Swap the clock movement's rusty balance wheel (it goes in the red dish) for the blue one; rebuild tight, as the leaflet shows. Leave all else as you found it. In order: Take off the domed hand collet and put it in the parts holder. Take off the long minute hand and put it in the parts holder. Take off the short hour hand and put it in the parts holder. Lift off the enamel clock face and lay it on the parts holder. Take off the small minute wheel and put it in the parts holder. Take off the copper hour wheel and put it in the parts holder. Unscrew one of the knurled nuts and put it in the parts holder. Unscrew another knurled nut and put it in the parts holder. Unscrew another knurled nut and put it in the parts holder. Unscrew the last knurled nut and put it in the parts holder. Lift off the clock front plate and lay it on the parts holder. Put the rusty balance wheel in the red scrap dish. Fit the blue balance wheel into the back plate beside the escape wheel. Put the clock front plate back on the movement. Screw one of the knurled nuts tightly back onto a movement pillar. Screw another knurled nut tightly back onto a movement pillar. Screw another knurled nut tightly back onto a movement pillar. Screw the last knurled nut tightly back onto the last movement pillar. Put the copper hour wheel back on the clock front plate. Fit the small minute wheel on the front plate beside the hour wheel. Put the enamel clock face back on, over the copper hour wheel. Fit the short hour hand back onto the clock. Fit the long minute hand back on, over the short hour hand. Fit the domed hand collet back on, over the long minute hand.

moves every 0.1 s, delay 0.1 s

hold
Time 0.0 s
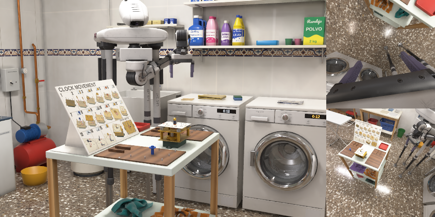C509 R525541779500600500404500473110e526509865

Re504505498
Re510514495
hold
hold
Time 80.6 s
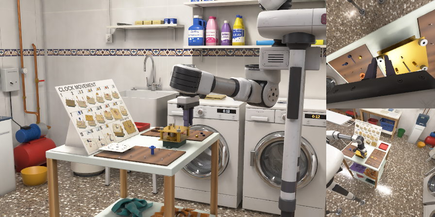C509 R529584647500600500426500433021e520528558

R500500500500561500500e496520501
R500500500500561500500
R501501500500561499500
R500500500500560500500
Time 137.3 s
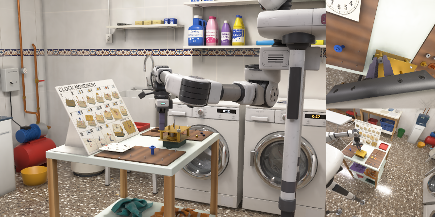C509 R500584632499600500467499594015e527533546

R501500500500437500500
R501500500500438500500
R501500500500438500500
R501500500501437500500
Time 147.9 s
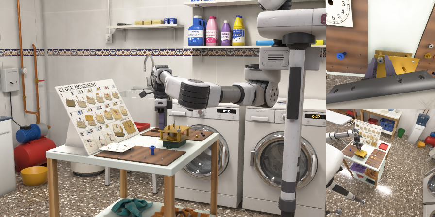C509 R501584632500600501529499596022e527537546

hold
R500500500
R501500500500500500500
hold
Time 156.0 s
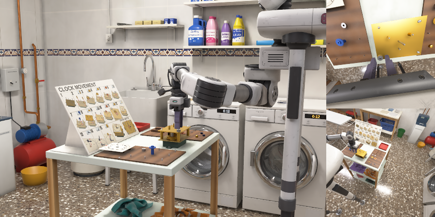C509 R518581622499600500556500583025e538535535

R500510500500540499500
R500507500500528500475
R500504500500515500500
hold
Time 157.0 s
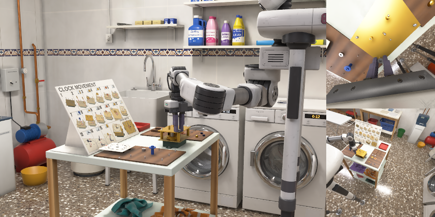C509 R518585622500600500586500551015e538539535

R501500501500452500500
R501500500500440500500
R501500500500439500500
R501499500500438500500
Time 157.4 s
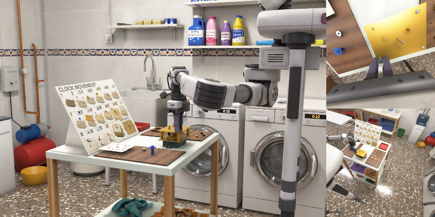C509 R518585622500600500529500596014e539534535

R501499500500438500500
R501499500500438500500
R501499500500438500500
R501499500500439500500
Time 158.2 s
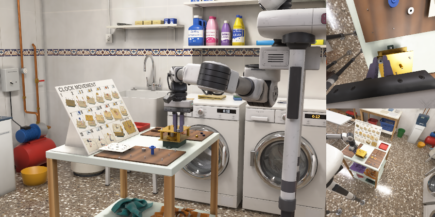C509 R518585622500600500401500513014e542520535

R500499501500439500500
R500499501500439500500
R500499501500439500500e502494500
R500499501500439501500e500500500
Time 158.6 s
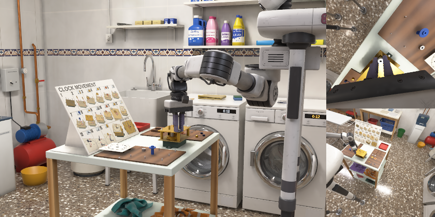C509 R518585622500600500425500433014e543514536

R500499501500439501500e501498499
R499499501500439501500e500501498
R499499500500440500500
R499499500500440500500e500501499
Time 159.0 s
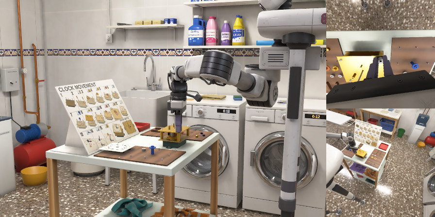C509 R518585622500600500502500400014e543514536

R499499500500439500500e501500498
R499499500500439500500e500502499
R499499500500439500500e500502499
R499499500500439501500
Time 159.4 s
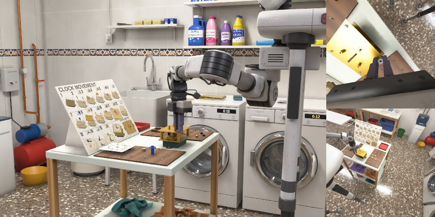C509 R518585622500600501577500436014e543514536

R499499500500443500510e504486503
R500499499500463500507
R500499499500488500500
R500499500499521500500
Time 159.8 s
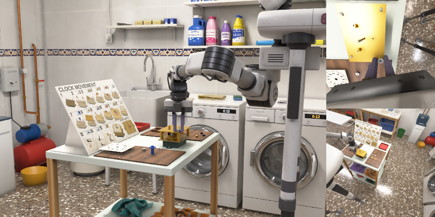C509 R518584622500600501599500484024e545511537

R500500500499547500500
R500501500500560500500e493524496
R500501500500562500500
R500500500500562500500
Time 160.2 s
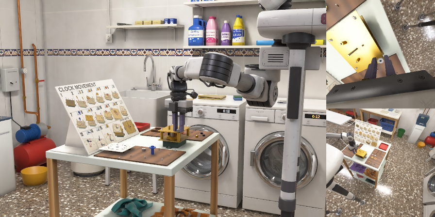C509 R518584622500600501562500421021e542518535

R501500500500562500500
R500500500500562500500
R500500500500563500500e495520499
R500500500500563500500
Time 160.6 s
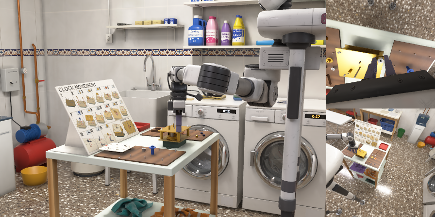C509 R518584622500600500478500402021e540526535

R500501500500562500500
R500500500500562500500
R500500501500562500500
R501500501500562500500e496517501
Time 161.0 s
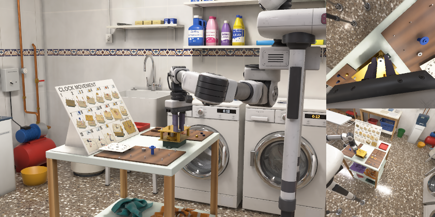C509 R518584622500600501411500454021e539532535

R501501500500562500500
R500500500500562500500
R500500500500562500500
R500500500500562500500e500497501
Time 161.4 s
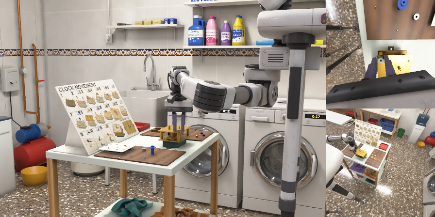C509 R518584622500600501408499539021e538539535

R500500500500562500500
R500500499500562500500
R500500500500563500500e499504501
R500500500500562500500e501492500
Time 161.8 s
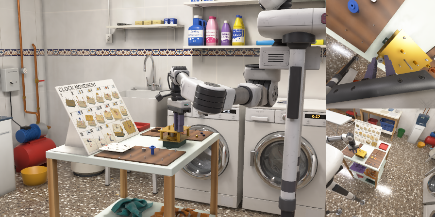C509 R518584622500600501483499599021e538539535

R500500500500562500500
R500500500500562500500
R500500500500562500500
R500500500500562500500
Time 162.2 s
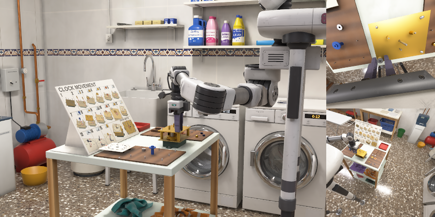C509 R518584622500600501565499576021e538540535

R500500500500559500479
R500500500500538500500
R500500500500515500500
hold
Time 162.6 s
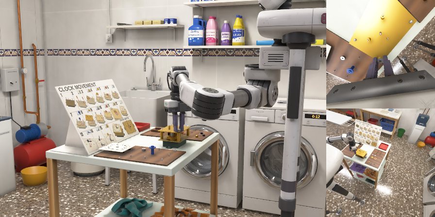C509 R518584622500600501591499541015e537543535

hold
hold
R501500500500476500500
R501500500500451500500
R501500500500438500500
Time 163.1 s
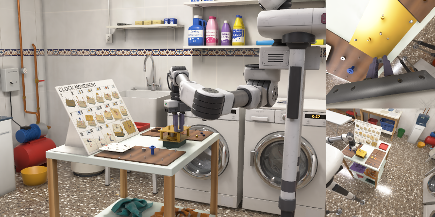C509 R518584622500600501581500559015e537541535

R501500500500437500500
R501500500500437500500
R501500500500438500500
R501500500500438499500
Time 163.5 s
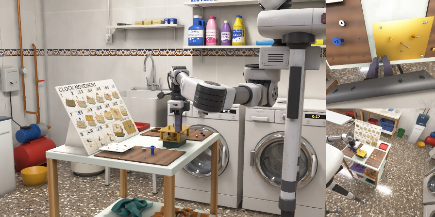C509 R518584622499600501495499600014e539536534

R500500500500438499500
R500500500500438500500
R500500500500438500500
R500500500500437500500
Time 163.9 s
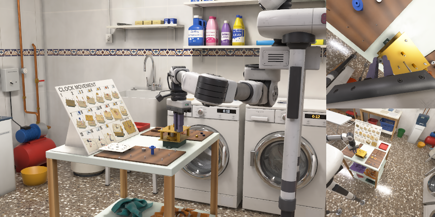C509 R518584622500600501427499568014e540529534

R500500500500437500500
R500500500500438500500
R500500500500438500500
R500500500500438500500
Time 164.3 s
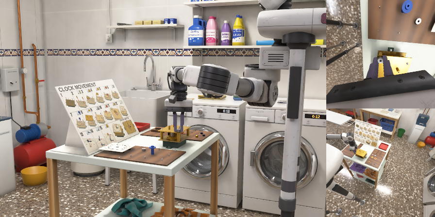C509 R518584622500600501403500476014e541521535

R500500500500438500500
R500499500500438500500
R500499500500438500500e503489502
R500499500500438500500e501498500
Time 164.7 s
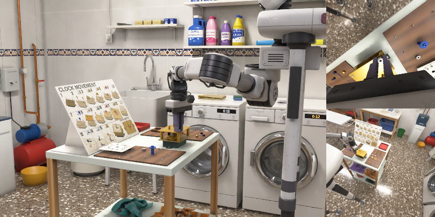C509 R518584622500600500447500415014e543514536

R500499500500438500500
R500499500500437500500e500500500
R500499500500437500500e500500500
R500499500500438500500e498506499
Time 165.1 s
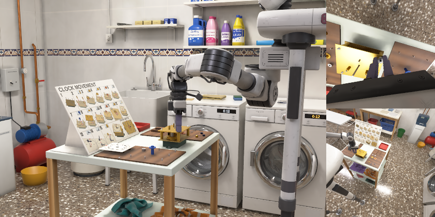C509 R518584622500600500532500405014e543514536

R500499500500438500500e499502500
R500499500500438500500
R500499500500442500510
R500499500500462500507
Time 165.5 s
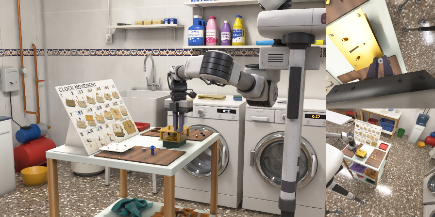C509 R518584622500600500596500472014e544511537

R500499500500488500500
R500499500500521500500
R500500500500547500500
R500501500500560500500e493525495
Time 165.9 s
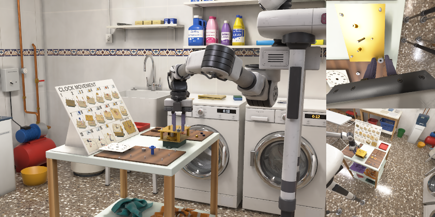C509 R518584622500600500594500465021e544512537

R500501500500562500500
R500501500500562500500
R500500500500562500500
R501500500500562500500
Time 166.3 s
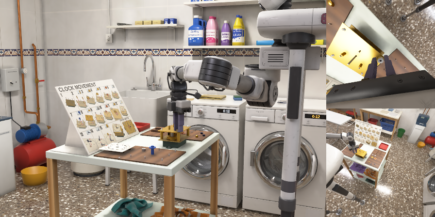C509 R518584622500600501523501403021e542521535

R500500500500562500500
R500500500500562500500e495521499
R500500500500562500500
R500500500500563500500
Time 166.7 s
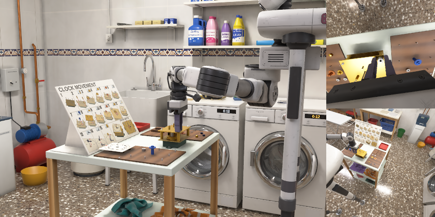C509 R518584622500600501449501414021e540529534

R500500500500563500500
R501501501500562500500
R501501501500562500500
R500500500500562500500
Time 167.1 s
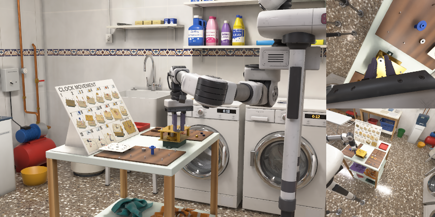C509 R518584622500600501401500485021e538535535

R500500500500562500500
R500500500500562500500e500500500
R500500500500562500500
R500500499500562500500
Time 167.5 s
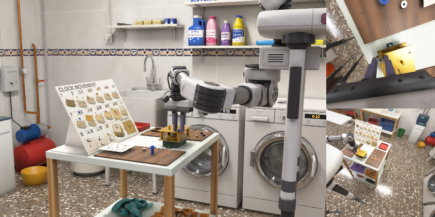C509 R518584622500600501426499567021e538537535

R500500500500562500500e498507502
R500500500500562500500e501492500
R500500500500562500500
R500500500500562500500
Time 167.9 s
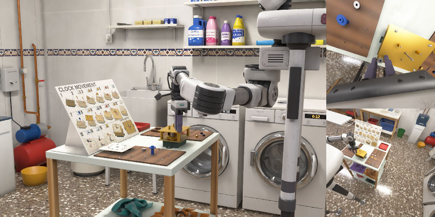C509 R518584622500600501504499600021e538537535

R500500500500563500500
R500500500500563500500
R500500500500558500479
R500500500500537500500
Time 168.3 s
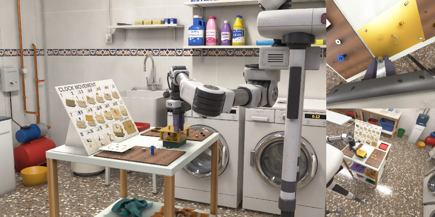C509 R518584622500600501580499561021e537543535

R500500500500515500500
hold
hold
hold
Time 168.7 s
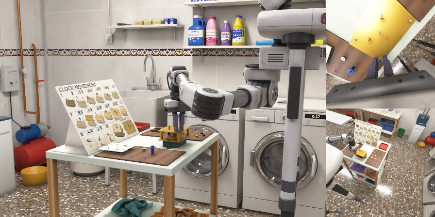C509 R518584622500600501591500541015e537543535

R501500500500500500500
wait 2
R501500501500475500500
R501500501500451500500
R501500500500438500500
R501500500500437500500
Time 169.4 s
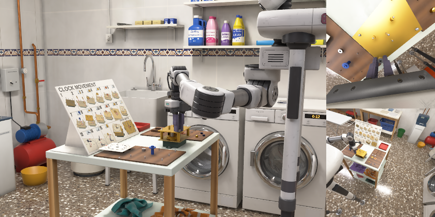C509 R518584622500600501566500575015e538540535

R501500500500437500500
R501500500500438500500
R501500500500438499500
R500500500500438499500
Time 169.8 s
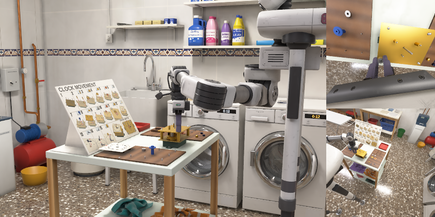C509 R518584622499600501484499599015e539534535

R500500500500437500500
R500500500500437500500
R500500500500438500500
R500500500500438500500
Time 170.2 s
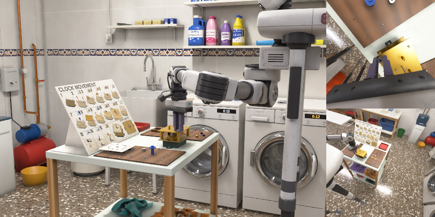C509 R518584622500600501413500550014e540527535

R500500499500438500500
R500500499500438500500
R500499499500438500500
R500499499499438500500
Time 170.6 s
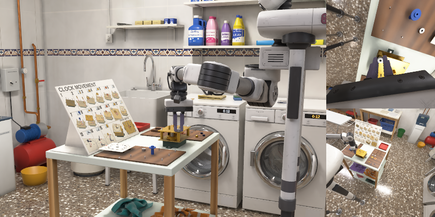C509 R518584622500600501406500466014e542519535

R500499499499438500500
R501499499500437500500e502492503
R501499499500437500500e501498501
R501499500500438500500e501496501
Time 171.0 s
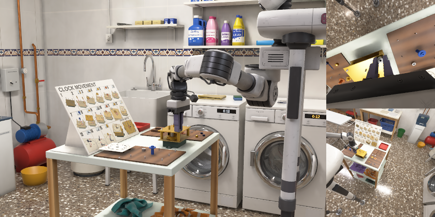C509 R518584622500600501467501406014e543515536

R501499500500438500500e500499500
R501499500500438500500
R501499500500438500500e499504499
R501499500500438500500e499502500
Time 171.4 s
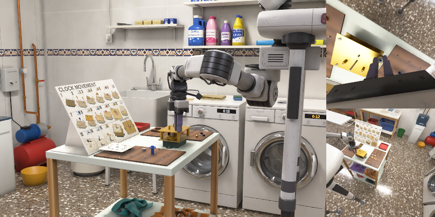C509 R518584622500600500552500414014e544513536

R501499500501438500500
R500499501501442500510
R500499501500462500507
R500499501500488499500
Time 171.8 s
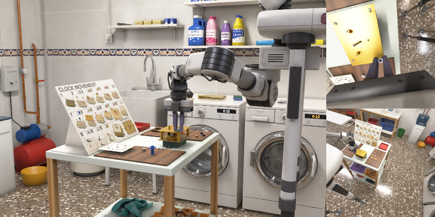C509 R518584622500600500598500480014e545509538

R500499501500522500500
R500500500500547500500
R500501500500560500500e493526494
R500500500500562500500
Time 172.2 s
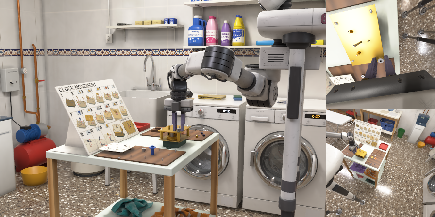C509 R518584622500600500584500446021e543514536

R500500500500562500500
R500500500500562500500
R500500500500562500500
R500500500500562500500
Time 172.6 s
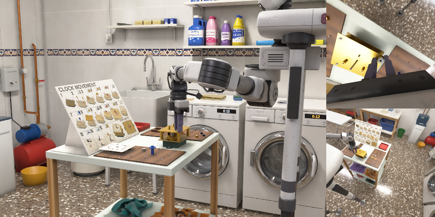C509 R518584622500600501512501401021e541523535

R500501500500562500500
R501501500500562500500e495521500
R500500500500562500500
R500500500500563500500
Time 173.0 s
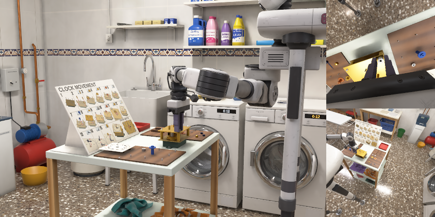C509 R518584622500600501431501427021e540531534

R500500500500563500500
R501500500500562500500
R500500500500562500500
R500500500500562500500
